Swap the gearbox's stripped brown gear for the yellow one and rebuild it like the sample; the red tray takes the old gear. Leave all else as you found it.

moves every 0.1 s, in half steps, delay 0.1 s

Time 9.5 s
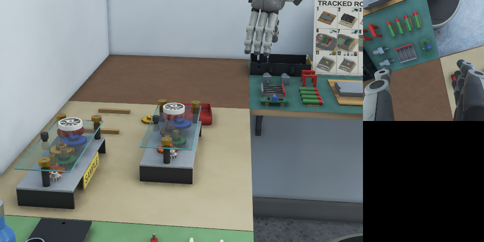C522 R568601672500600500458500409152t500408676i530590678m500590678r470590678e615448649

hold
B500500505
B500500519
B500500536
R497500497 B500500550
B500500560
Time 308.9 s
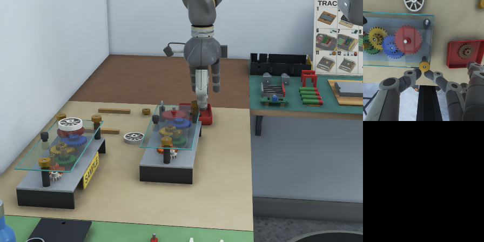C522 R515623593503600499510501599004t500484675i530609669m500511676r470608669e553466572

hold
hold
Rt500504499
hold
hold
Rm500499499
hold
hold
Rm500499500
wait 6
R494496504
R494494504t500499500i500504497m500504501r500505497
R495494502502500505500t500492500i500512492m500511501r500512492
R496492500504500508500t500487500i500515488m500515501r500516488
R491492501t500487500i500512490m500513501
R491498501i500505496
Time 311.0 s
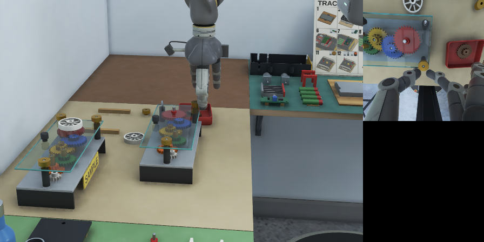C522 R515622594500600500511500599016t500479675i530620662m500519677r470618663e554465572

R486502503t500496500i500503497
R483500504i500505496
R483500504
R484500503500494500500
R491500501500464500500
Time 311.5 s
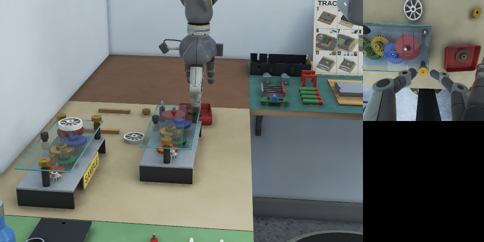C522 R511622595500600500510500599033t500471676i530624658m500527678r470624657e554466572

R497500501500432500500
R499500502500418500500
R500500500500418500500
R501500498500418500500
R500500500500418500500
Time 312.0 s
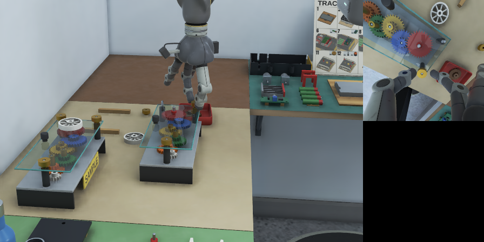C522 R510622595500600501453499588033t500471676i530625657m500527678r470625657e552465579

R500500500500418500500
R500500500500420500500
R500500500500420500500
R500500500500418500500
R500500500501418498500
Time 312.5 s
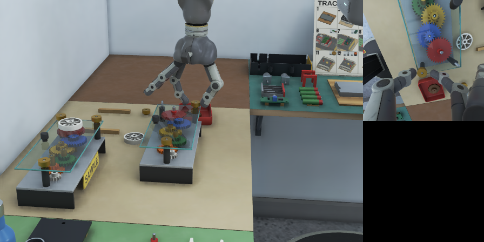C522 R510622595499600501404499528033t500471676i530625657m500527678r470625657e551463589

R500500500501420498500
R500500500500420500500
R500500500500420500500
R502500501500420500500
R500500500500424500500
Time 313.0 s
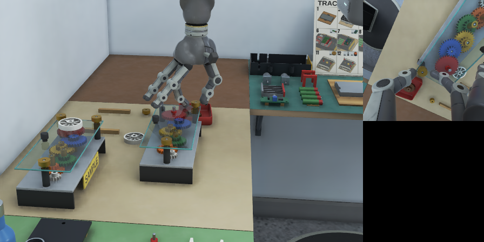C522 R510622595499600501413500451033t500471676i530625657m500527678r470625657e551463597

R500500500500454500500
R500500500500486500500
hold
hold
R502500501501498498500
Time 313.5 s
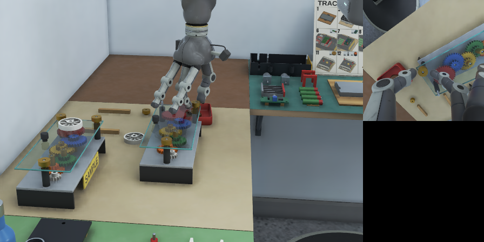C522 R510622594499600500437500423033t500471676i530625657m500527678r470625657e550463601

R502500501501488498500t500503500i500497502m500495499r500497502
R503500499501458498500t500502500i500499500m500498500r500501500
R503500499500432500500t500502499i500499501m500496499r500499501
R503500499498420499500t500499500i500502498m500501500r500502499
R504502500498418499500t500500501
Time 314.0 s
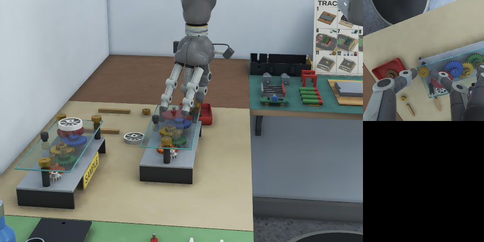C522 R510622594500600501462501407028t500472675i530623658m500524678r470624657e550463604

R503502499500418500500t500500501
R500500500500420500500m500501501
R500500500500420500500
R501500503500420500500
R502500501500418500500
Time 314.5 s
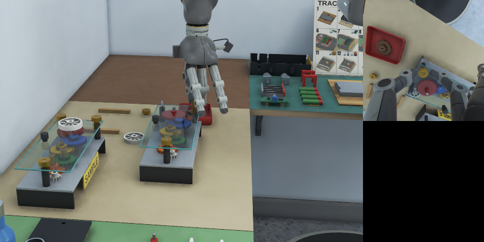C522 R511622594500600500540500408030t500472676i530624657m500525678r470625657e550465613

R500500500500424500500
R500500500500454500500
hold
hold
hold
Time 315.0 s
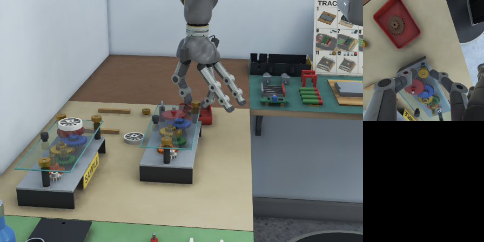C522 R511622594500600500581500441030t500473676i530624657m500525678r470625657e550466619

hold
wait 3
R502500501500502500500t500506500m500494500
R500500500500506500500
R501500498500520500500m500494500
R501502498500536500500t500500499m500498500
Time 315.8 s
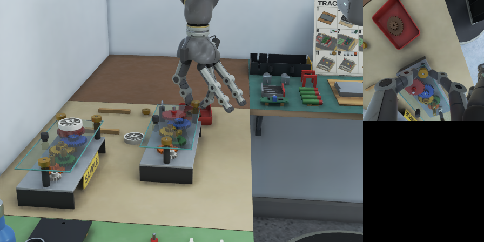C522 R511622594500600500579500439023t500475676i530624657m500522678r470625657e550466619

R501502498500554500500t500504499i500499502m500495498r500499501
R500502500500572500500t500504498i500496503m500494497r500496504
R500500500500578500500t500506498i500494505m500495498r500494505
R500500500500580500500i500493506r500493506e501494464
R500500500500580500500t500504499i500494505r500494505
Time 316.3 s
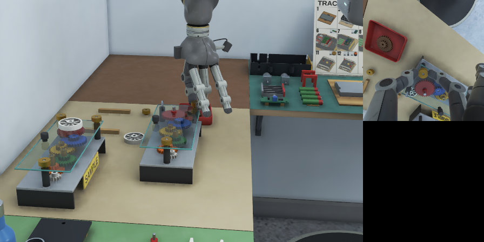C522 R511622594500600500535500406021t500476676i530621660m500520678r470621660e550465613

R500500500500578500500i500493505m500495499r500494504
R500500500500578500500i500492506r500498502
R500500500500578500500i500493505r500499501
R500500500500578500500r500496502
R499500502500578500500i500497502r500498501
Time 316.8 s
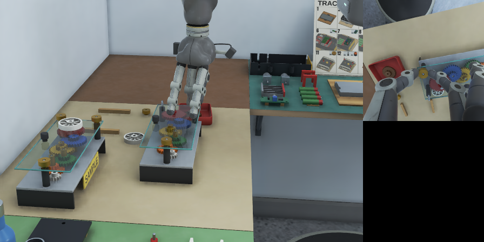C522 R511622594500600500459500409021t500476676i530611667m500521678r470616665e550463604

R499500502500578500500
R499500502500578500500r500496502
R499500502500578500500
R499500502503578499500
R500500500503578499500
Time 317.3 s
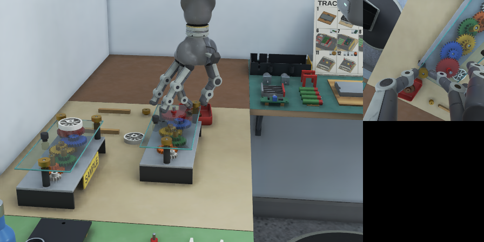C522 R511622594500600500407500462021t500476676i530609669m500521678r470609668e551463597

R502500501500578500500
R502500501499578502500
R502500501500580500500
R502500501500580500500
R502500501500578500500
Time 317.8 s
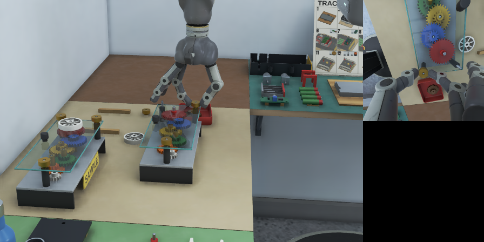C522 R510622594500600500411500545021t500476676i530609669m500521678r470608669e551463587

R502500501500576500500
R502500501500578500500
R502500501500578500500
R500500500500572500500
R500500500500544500500
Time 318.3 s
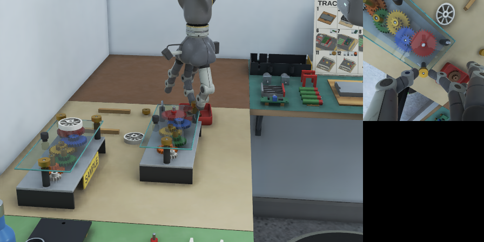C522 R511622594500600500459500591021t500476676i530609669m500521678r470608669e552465580

R500500500502514501500
hold
hold
R500500500500516500500t500505498m500492497
R500500500500534500500t500508497i500497502m500487495r500497502
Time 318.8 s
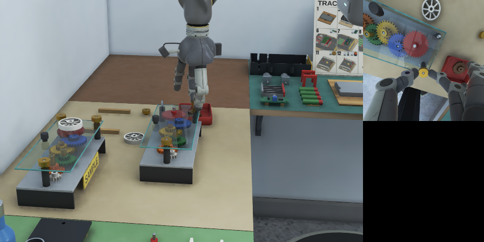C522 R511622594500600501478499598022t500476676i530609669m500521678r470608669e553465577

R500500500500550500500t500509497i500494503m500486495r500494504
R498500499500562500500i500493504r500493504
R497500501500568500500t500509497i500493504r500492504
R499500502500568500500i500493504r500493503
R499500502502566501500r500494503
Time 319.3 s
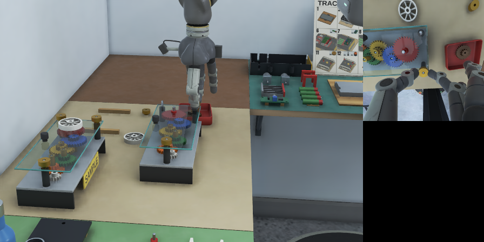C522 R511622594501600500533500594020t500477676i530601674m500520678r470600674e554468568

R499500502502566501500
R500500500500568500500
R500500500500568500500
R500500500500566500500
R502500501500562500500
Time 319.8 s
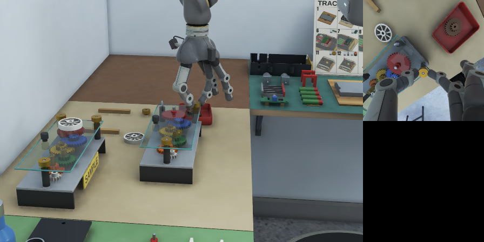C522 R511622594500600500584500555020t500477676i530597676m500520678r470595676e556473559

R502500501502538501500
R502500501502512501500
hold
hold
Rt500505499m500493498
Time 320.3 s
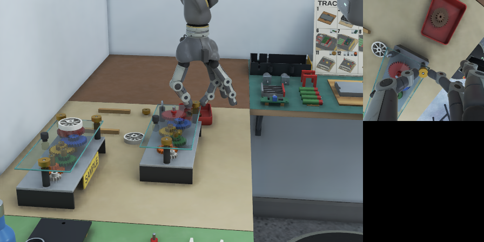C522 R511622594500600501594500534020t500477676i530597676m500520678r470595676e556474556

R502498501t500500501m500499500
Rt500498500m500502500
R500494500t500498500m500503500
R499480502500494500500t500497499m500504500
R496468505500484500500t500497499m500504500
R477476528500454500500i500510494m500504500r500511494
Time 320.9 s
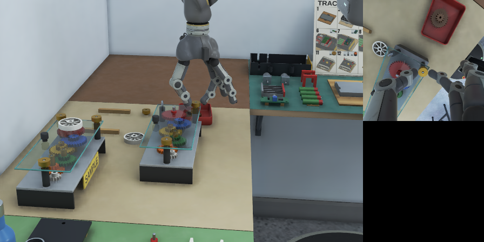C522 R511620594500600501593500536026t500474676i530597676m500523678r470595676e557472556

R455494554500424500500i500517490r500519489
R438514575499414497500t500499500i500516490r500520488
R433526584499412497500i500516489r500519488
R430532585500410500500i500513490
R429532587499412502500i500510492r500508493
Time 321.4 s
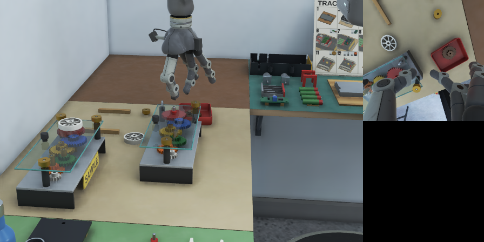C522 R498620609501600501551499586032t500471676i530614665m500526678r470616664e548474574

R429532587497412501500r500505496e458548595
R429534587497412501500
R432542579499412502500i500501499
R440550569499414502500i500501499
R462552546499422502500
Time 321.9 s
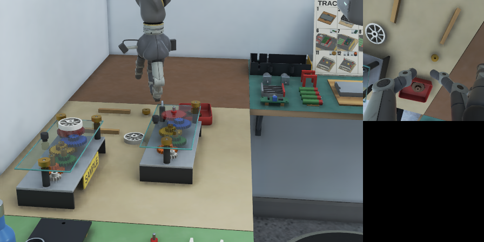C522 R477632635501600500460500592032t500471676i530624657m500527678r470625657e536493604

R483550522499434502500
R494530504499462504500
R498508499501488503500
hold
hold
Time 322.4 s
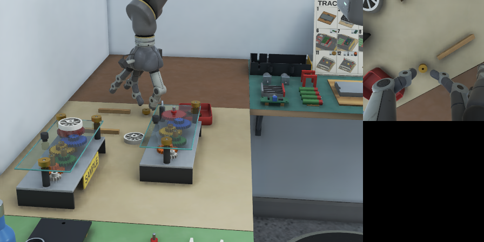C522 R473640639501600500427500569032t500471676i530625657m500527678r470625657e535499611

hold
hold
R499512497
R500524496
R501526498
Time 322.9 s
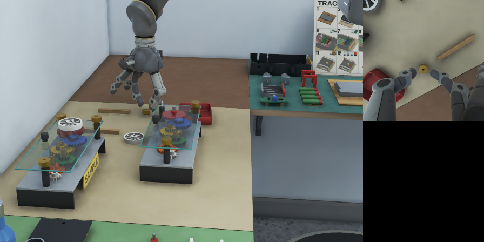C522 R473642639501600501427500569032t500471676i530625657m500527678r470625657e535500610

R498518499499500502500
R500508500
hold
R500500500
hold
Rt500504500m500496500
Rm500495500
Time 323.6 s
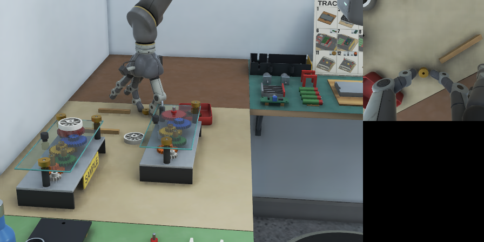C522 R473645639500600500427500569032t500471676i530625657m500527678r470625657e534503611

R500502500t500505500m500495500
Rt500504500m500495500
Rt500504500m500495500
Rt500501500m500498499
Rt500503499i500498502m500494498r500499501
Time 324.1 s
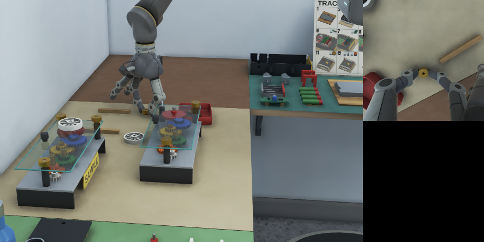C522 R473645639500600500427500569023t500476676i530625657m500522679r470625657e534503611

R502502501t500506498i500493506m500490496r500495504
Rt500507498m500488496r500491508
R499496502t500507498i500492506
R499490502i500492506m500488496r500492506
R500484500t500507498i500492506r500492506
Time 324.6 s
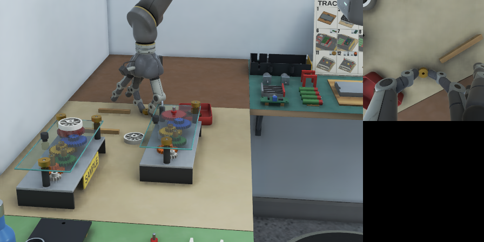C522 R473645639500600500427500569020t500476676i530618663m500520678r470618663e534503611

R501482498i500492505r500492506
R500488500i500492505r500492505
R500496500i500492505r500495503
Ri500492505r500498501
Ri500492505r500496502
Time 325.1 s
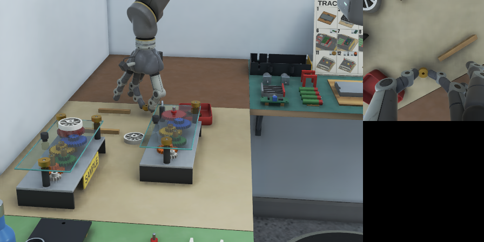C522 R473642639500600500427500569020t500476676i530606671m500520678r470606671e535500611

R501496498500492500500
R503476493500454500500
R506454483500412500500m500489496r500496502
R511444466500394500500
R518448447501392498500r500496502
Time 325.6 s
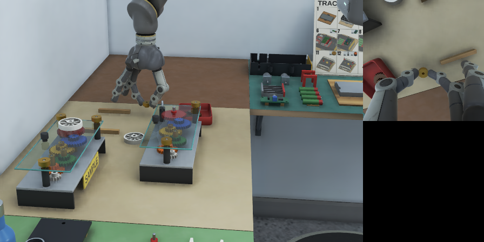C522 R474637637500600500408499540020t500476676i530598675m500520678r470602673e536494613

R523456434501392498500
R523460427501392498500
R524462430499394497500r500497501
R524464430499394497500
R525466428501392498500
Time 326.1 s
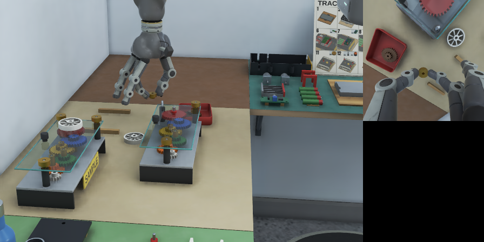C522 R480624619499600500420500441020t500477676i530598675m500520678r470598675e542478613

R525466428501392498500r500498501
R524466430499394497500
R522472436498396499500
R516496452500404500500
R509516471500420500500
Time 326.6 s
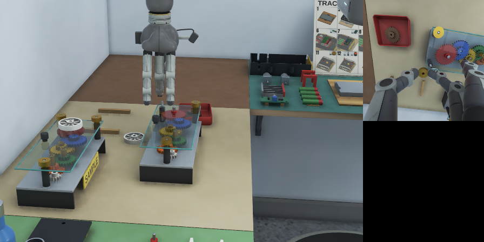C522 R487616600500600500511500401020t500477676i530598675m500520678r470595677e547469614

R503518486499454497500
hold
hold
hold
hold
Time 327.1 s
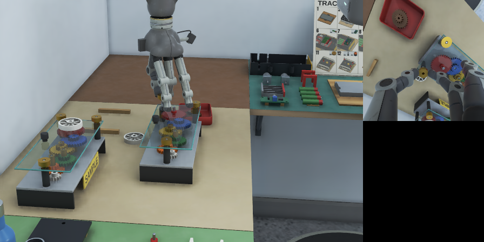C522 R488618596500600500547500412020t500477676i530598675m500520678r470595677e546472616

R502502501
hold
R503506499
R500510500
R500512500
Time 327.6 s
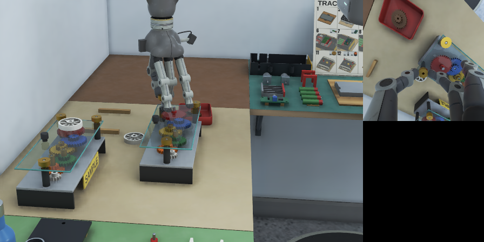C522 R488619596501600500547500412020t500477676i530598675m500520678r470594677e546472616

R500510500
R500510500
R500508500
hold
hold
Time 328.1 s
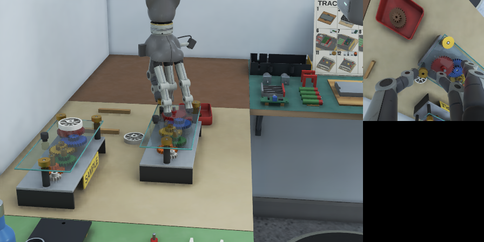C522 R488622596501600500547500412020t500476676i530598675m500520678r470594677e544474615

R502502501500528500500
R500502500500558500500e500494470
R500500500502578501500
R500500500502590501500
R500500500500594500500
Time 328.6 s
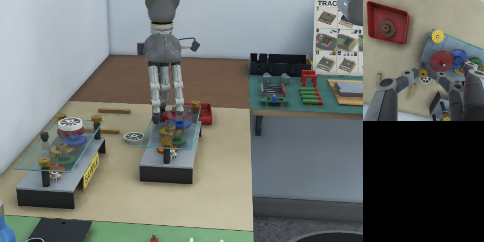C522 R488622596500600500502500400020t500476676i530598675m500520678r470594677e544473608

R500500500500594500500
R500500500500594500500
R500500500500596500500
R502502501500596500500
R502502501500594500500t500508497m500490497
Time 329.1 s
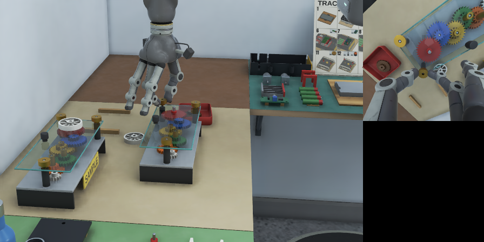C522 R488622596500600500427500431020t500476676i530598675m500520678r470594677e545472600

R502500501500594500500
R502500501500596500500
R500502500500596500500
R500502500500594500500
R502500501500594500500
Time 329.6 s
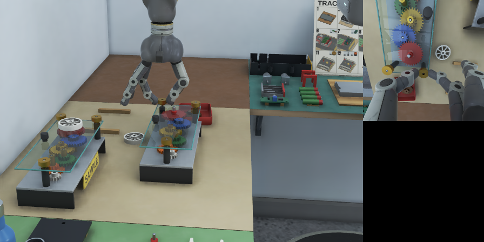C522 R488622596500600500403500526020t500477675i530598675m500520678r470594677e545473588

R502500501500594500500
R502500501500596500500
R502500501500596500500
R502502501501596498500
R500500500501594498500
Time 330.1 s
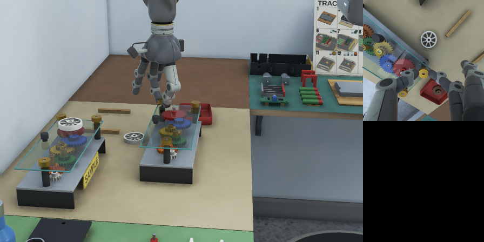C522 R488622597500600500454500589020t500477675i530598675m500520678r470594677e546475578

R500500500500594500500e506522449
R502502501500594500500
R502500501502594501500
R502500501502596501500
R502500501500596500500
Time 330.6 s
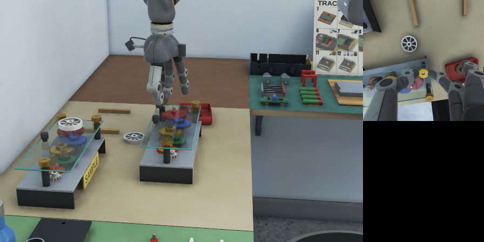C522 R488622597500600500551500586020t500477675i530598675m500520678r470594677e548482563

R502500501500588500500
R500502500500554500500
hold
hold
hold
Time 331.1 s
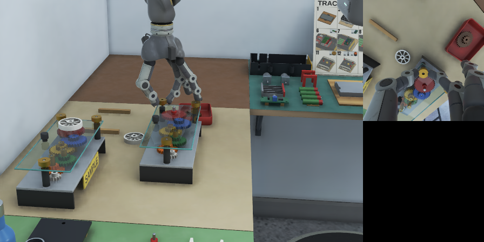C522 R488622597500600500587500549020t500477675i530598675m500520678r470594677e549486558

R502500501500496500500t500504499m500495499
R502500501500486500500t500499500m500499500
R502500501500452500500t500498500m500502500
R500500500500418500500t500497500m500503500
R499500502500406500500
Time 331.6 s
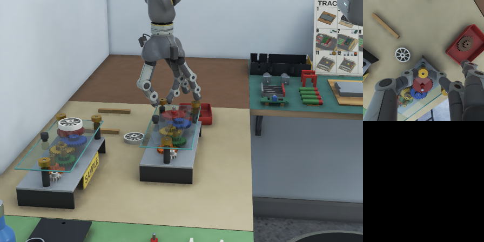C522 R488622596500600500577500564023t500475676i530598675m500521678r470594677e549484560

R499500502500402500500
R500498500500402500500i500508496m500502500r500509496
R500498500500404500500i500514491r500517491
R498500499498404499500i500518488r500520488
R498500499498404499500i500515489r500518487
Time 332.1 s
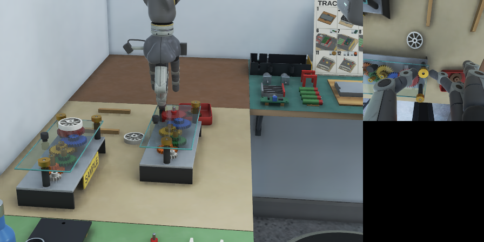C522 R488622597500600501495499600028t500473676i530605672m500524678r470602673e547477572

R500500500500404500500i500513490r500512491
R502500501500404500500i500509493r500510492
R500498500500404500500i500506495
R500498500500404500500r500504497
R500500500498404499500r500502498
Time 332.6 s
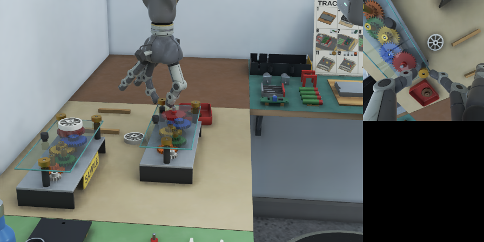C522 R488622596500600501412499547028t500473676i530624658m500525678r470623658e545473586

R500500500499404497500i500502498
R500500500500404500500
R500500500500404500500r500504497
R500500500500404500500
R500500500500404500500r500504496
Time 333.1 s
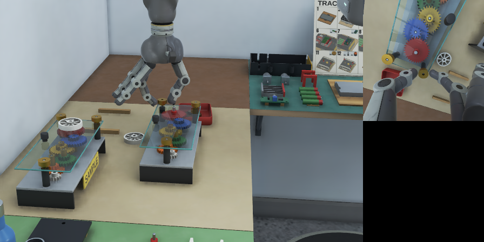C522 R488622596500600500410500456028t500473676i530622659m500525678r470623659e545472598

R502500501500406500500r500501499
R502500501500406500500
R502500501501404498500
R500500500501404498500e500504530
R500500500500404500500
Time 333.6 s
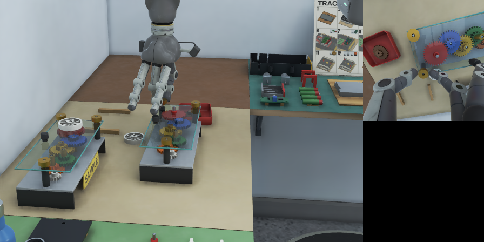C522 R488622596500600500473500404028t500473676i530623659m500525678r470625657e544473607

R500500500500404500500
R500500500500404500500
R500500500498404499500
R502500501498404499500
R501500503500410500500
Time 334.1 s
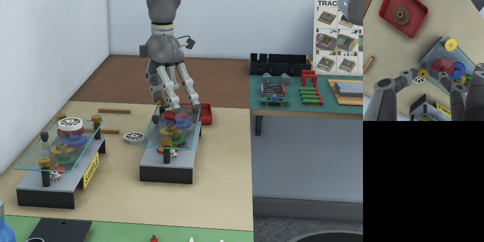C522 R488622596500600500561500421028t500473676i530623659m500525678r470625657e544475616

R500500500500446500500
R499500497500484500500
R500500500
hold
Rt500504500i500502498m500495500
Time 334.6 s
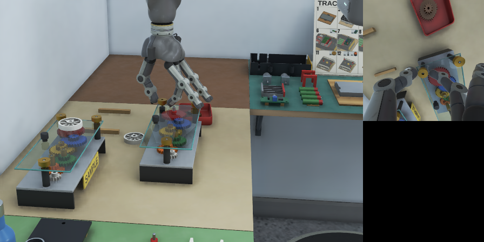C522 R488622596500600500589500454028t500473676i530623659m500525678r470625657e545476621

R500500500500502500500
R498500499500506500500t500504500m500495500
R500500500500520500500t500499500m500495500
R500500500500536500500t500502500m500496499r500499501
R500500500500562500500t500505499i500500499m500492497r500496504
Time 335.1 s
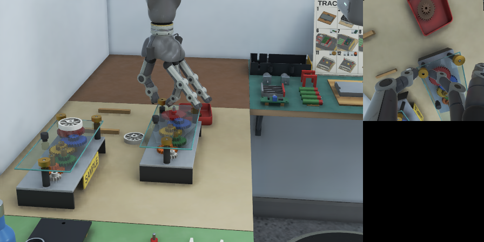C522 R488622596500600500585500448022t500475676i530622660m500521679r470625657e545476620

R498500499500584500500t500509497i500496503m500489495r500493506
R498500499500594500500i500493506m500488495r500493506
R498498499500596500500t500509497i500493505m500487495r500492506
R498498499500596500500i500495504r500492506
R498498499500594500500i500496503r500492506e500492455
